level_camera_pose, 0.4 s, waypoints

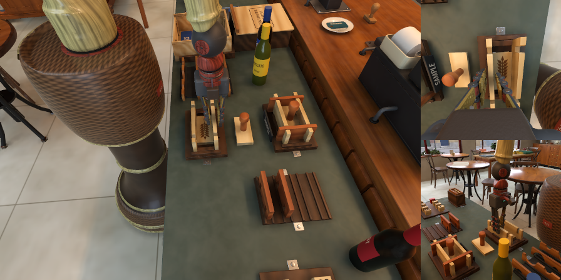R -19 569 514, 0 100 0, -100 0 -6, 23. Camera 645, -4 80 60, 100 6 0
R495642379500600500400500494023

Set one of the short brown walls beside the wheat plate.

R495640379500600500400500494026
